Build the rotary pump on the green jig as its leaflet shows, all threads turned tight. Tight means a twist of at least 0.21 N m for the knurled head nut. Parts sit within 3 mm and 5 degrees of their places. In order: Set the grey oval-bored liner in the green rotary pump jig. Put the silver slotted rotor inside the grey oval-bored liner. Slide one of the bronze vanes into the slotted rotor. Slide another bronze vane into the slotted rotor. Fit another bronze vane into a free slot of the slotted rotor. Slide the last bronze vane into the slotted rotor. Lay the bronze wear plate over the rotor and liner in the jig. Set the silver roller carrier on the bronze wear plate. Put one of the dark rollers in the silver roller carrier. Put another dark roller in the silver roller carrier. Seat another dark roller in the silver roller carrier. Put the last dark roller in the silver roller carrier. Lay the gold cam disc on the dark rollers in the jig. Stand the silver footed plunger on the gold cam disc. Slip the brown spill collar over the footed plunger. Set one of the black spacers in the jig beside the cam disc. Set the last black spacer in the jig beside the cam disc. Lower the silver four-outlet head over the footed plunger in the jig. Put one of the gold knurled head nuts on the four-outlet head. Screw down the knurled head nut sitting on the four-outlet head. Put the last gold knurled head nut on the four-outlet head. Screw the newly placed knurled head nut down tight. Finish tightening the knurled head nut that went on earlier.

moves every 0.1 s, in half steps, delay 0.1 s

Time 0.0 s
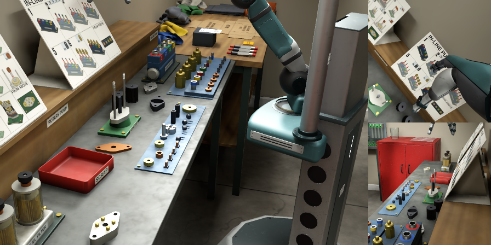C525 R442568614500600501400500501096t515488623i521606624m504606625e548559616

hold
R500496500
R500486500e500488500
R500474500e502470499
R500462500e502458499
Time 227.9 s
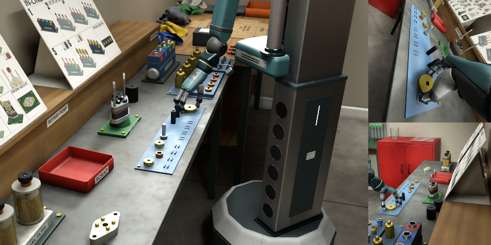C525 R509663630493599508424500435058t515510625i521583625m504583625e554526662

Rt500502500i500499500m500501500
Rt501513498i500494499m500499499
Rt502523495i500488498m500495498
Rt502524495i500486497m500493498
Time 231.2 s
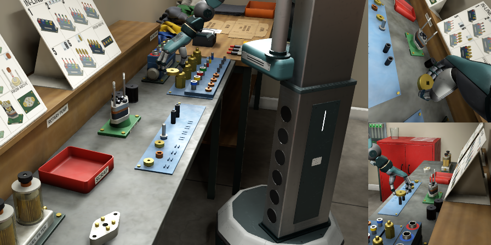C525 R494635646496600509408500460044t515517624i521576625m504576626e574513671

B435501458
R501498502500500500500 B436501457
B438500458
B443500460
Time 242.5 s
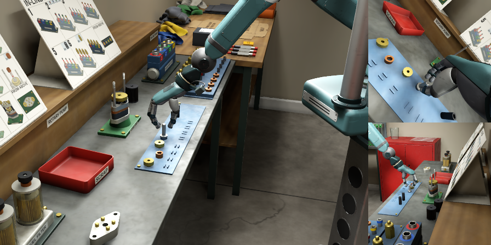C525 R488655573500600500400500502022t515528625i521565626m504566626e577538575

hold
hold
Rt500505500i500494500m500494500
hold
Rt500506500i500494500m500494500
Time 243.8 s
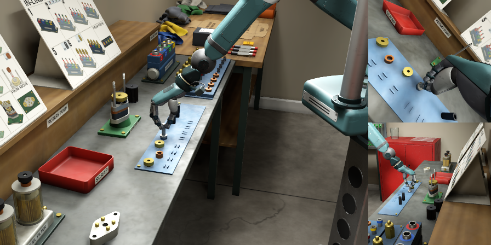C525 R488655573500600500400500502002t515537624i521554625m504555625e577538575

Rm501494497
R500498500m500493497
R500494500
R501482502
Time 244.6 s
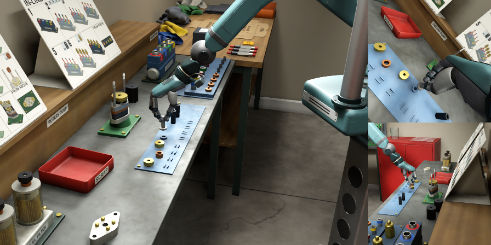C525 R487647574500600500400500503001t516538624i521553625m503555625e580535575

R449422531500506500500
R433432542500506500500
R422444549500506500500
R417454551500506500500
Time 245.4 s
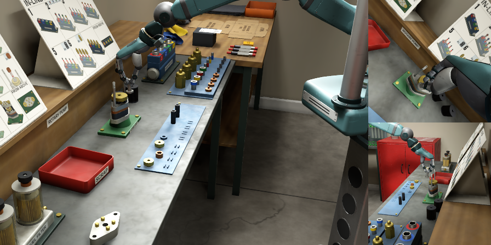C525 R460625590501600500401501511001t516538624i521553625m503555625e572545581

R465510523501502502500
R480512512
hold
hold
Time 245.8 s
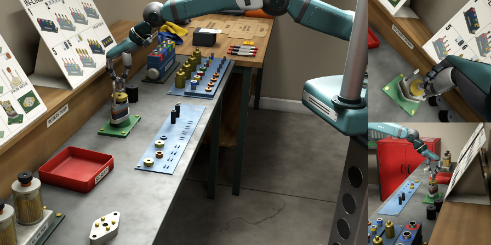C525 R451627595501600500401501513001t516538624i521553625m503555625e567557584

hold
hold
R502506499502498506500
R503512497505496511500
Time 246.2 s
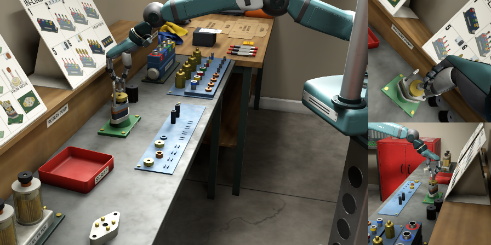C525 R451627595500600500401500513001t516538624i521553625m503555625e567558584

R503510497
R502506499
R500506500
R500506500
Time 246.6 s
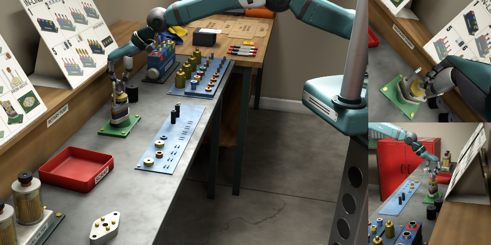C525 R451629595495600502401495511001t516538624i521553625m503555625e568555583

R502504499
R502504499
hold
R500500500
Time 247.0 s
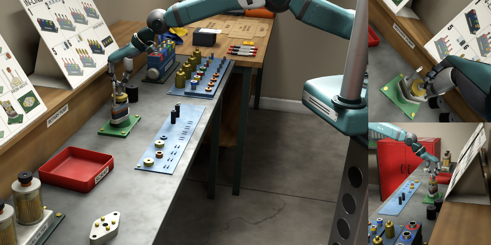C525 R452630595495600502401495511001t516538624i521553625m503555625e568555583

hold
Rt500514495m501493496
Rt500511496i499493497m501494497
Rt500504499i500498499m500498499
Rt500499500i500501500m500501500
Rt500497500i500503500m500503500
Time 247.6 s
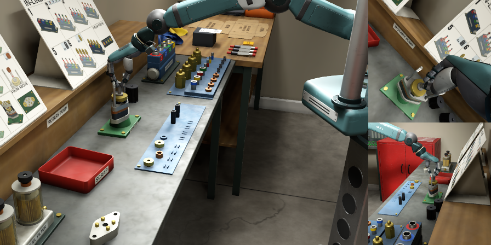C525 R451630595495600502401495511002t515537624i521554625m504555625e568555583

Rt500495500i500505500m500505500
Rt500491500i500511500m500510500
Rt500494500m500508500
Rt500497500i500505500m501504500
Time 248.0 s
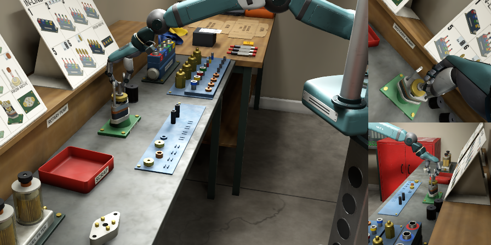C525 R451630595495600502401495511014t515532624i521560625m503561626e568555583

R500498500
R500480500
R503460497t500494500i500506500m500505500
R512442484500498500500
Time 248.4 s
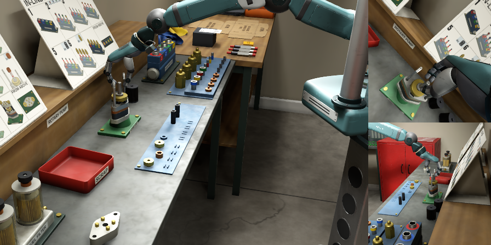C525 R451628595495600502401495511022t515529624i521565625m504566625e568555583

R524440466500494500500
R539472441499492498500
R551514423499490496500
R554546418499490496500
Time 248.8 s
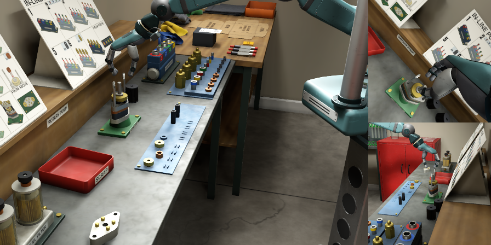C525 R456619588495600502400495507033t515523624i522571625m504570626e573545580

R554558418499490496500
R552562419499488498500
R552562419499488498500
R552564419499488496500
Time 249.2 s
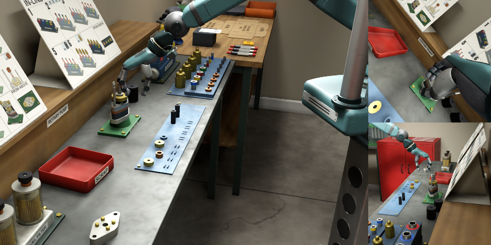C525 R468630571497600501400497499033t515523624i522571625m504571626e577538574

R550564419499488496500
R548564422499488496500
R548564426499488498500
R540562437499490498500
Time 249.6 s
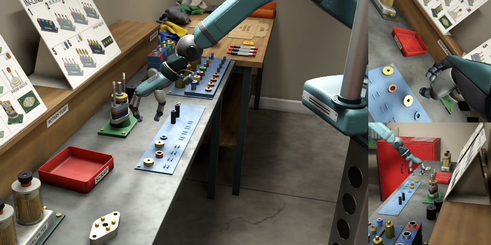C525 R479643555499600501400499490033t515523624i522571625m504571626e578538567

R531558449499492498500
R522550467
R512538482
R504520493500500500500
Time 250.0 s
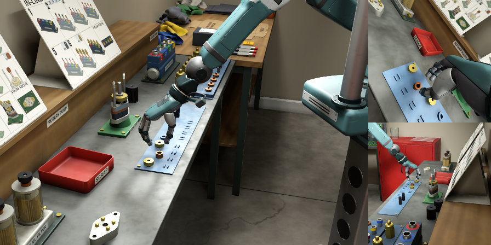C525 R486656545500600500401500484033t515523624i522571625m504571626e576541563

R501506496
R501498498500500500500
hold
R500500500
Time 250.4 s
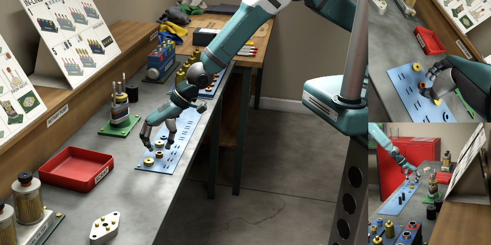C525 R486658544500600500401500484033t515523624i522571625m504571626e575542562

R500510500
R500518500
R500520500
R500518500
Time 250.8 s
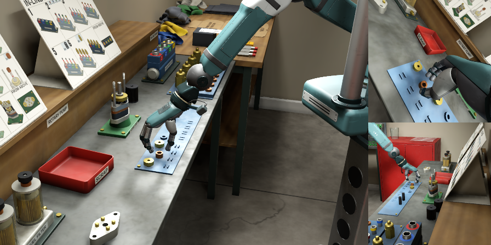C525 R486660544500600500401500484033t515523624i522571625m504571626e574543562

R500514500
R502512499
hold
hold
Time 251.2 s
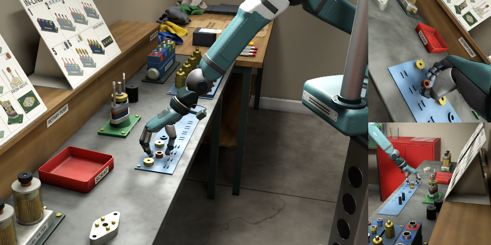C525 R486663544500600500401500484033t515523624i522571625m504571626e573546562

hold
Rt500511500i500489500m500489500
hold
Rt500502500i499499500m500499500
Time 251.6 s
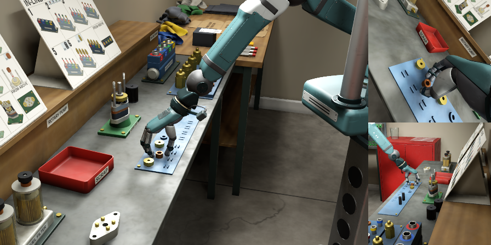C525 R486664543500600500401500484022t515528624i522566626m504565626e573546561

Rt501506499i499497499m500498499
Rt501512497i499494498m500496498
Rt501516495i500490497m500493498
hold
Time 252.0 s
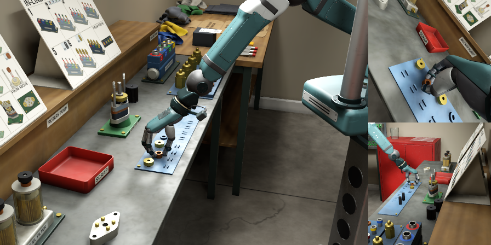C525 R486664544500600500401500484015t516533624i521563625m504562625e573546561

Ri500490497m500494498
hold
hold
R500498500
R500494500
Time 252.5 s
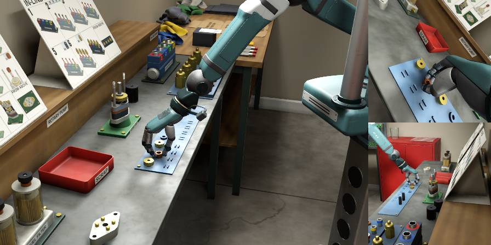C525 R486664543500600500401500484014t516533624i522562625m504562625e573546561

R500484500
R501474502
R502458501
R502442501
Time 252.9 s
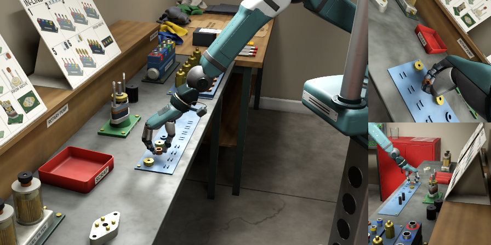C525 R486660544500600500401500484014t516533624i522562625m504562625e574544562

R502434501
R505438505
R510450506
R515464508
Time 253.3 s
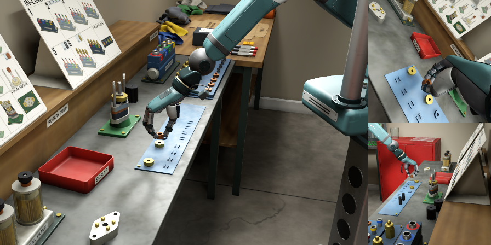C525 R487647544500600500401500484014t516533624i522562625m504562625e579536563

R512480507
R505492505
R502500501499502498500
hold
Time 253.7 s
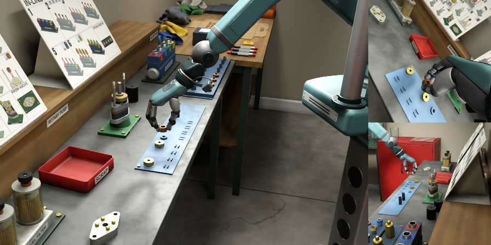C525 R489643545500600500401500484014t516533624i522562625m504562625e582532564

R500500500500500500500
hold
R498496501
R496484507500502500500
R490468517
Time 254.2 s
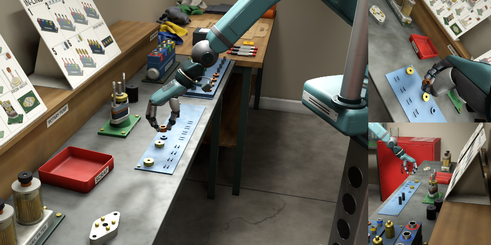C525 R489643545501600500401501485014t516533624i522562625m504562625e582532564

R476458534500506500500
R461454553501510502500
R451458568501512502500
R445462578501514502500
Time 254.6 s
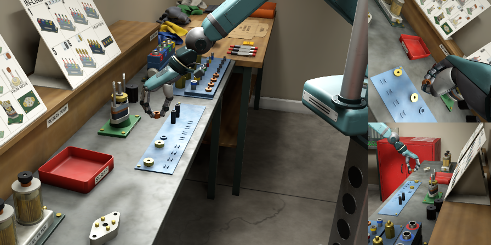C525 R483634554500600500400500490014t516533624i522562625m504562625e583531567

R443464583501514502500
R441466585501514502500
R439466586501512502500
R441468585501512502500
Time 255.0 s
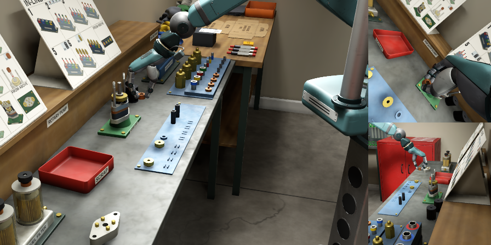C525 R470627570499600500400499500014t516533624i522562625m504562625e579535573

R441470585501512502500
R443474583501510502500
R450484572501510502500
R459496562501508502500
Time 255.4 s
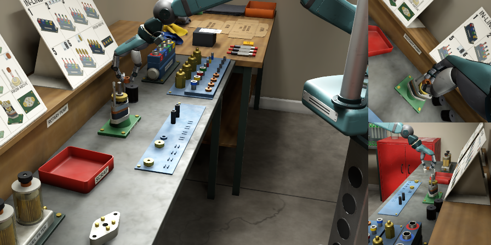C525 R457621587499600501400499508014t516533624i522562625m504562625e573544579

R472508541
R482516526501502502500
R493512512
hold
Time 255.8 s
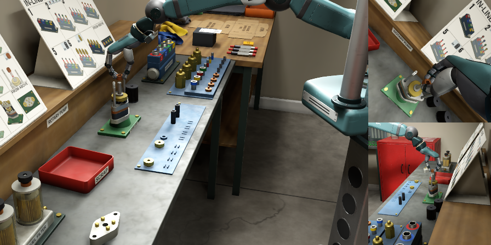C525 R452623595498600501401498512014t516533624i522562625m504562625e568554583

R501500502
hold
R500500500500500500500t499513496i499491497m501494497
hold
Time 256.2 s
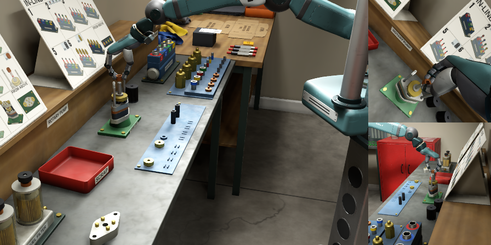C525 R452623595498600501401498512014t516533624i522562625m504562625e568554584

R500504500
R500510500501500502500
R500512500
R500508500
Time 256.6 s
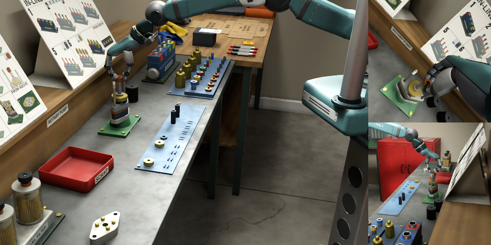C525 R452625595497600501401497512014t515533624i521561625m504562625e568555584

R500506500
R500508500
R502508499
R502508499
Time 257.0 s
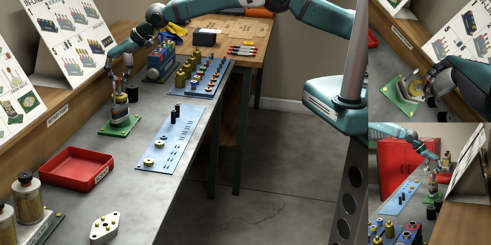C525 R451626595497600501401497512014t515533624i521561625m504562625e568555584

Rt501514496
R500502500
hold
hold
R500516500
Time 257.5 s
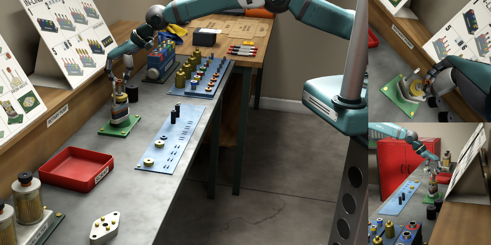C525 R452627595497600501401497512014t515533624i521561625m504562625e568555584

R502534499
R500540500
R500530500
R501516502
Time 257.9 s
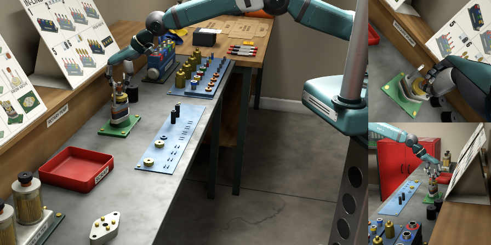C525 R452632595497600501401497512014t515533624i521561625m504562625e567558584

hold
hold
hold
R502500499t501507498i499496499m500497499
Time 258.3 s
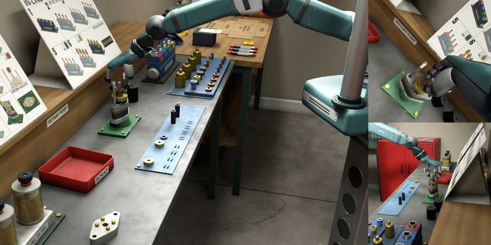C525 R452635595497600501401497512014t515533624i521561625m504562625e566559584

Rt499500500i500499500m500499500
Rt500498500i500502500m500502500
R500500500t500496500i500504500m500504500
Rt500493500i500507500m500507500
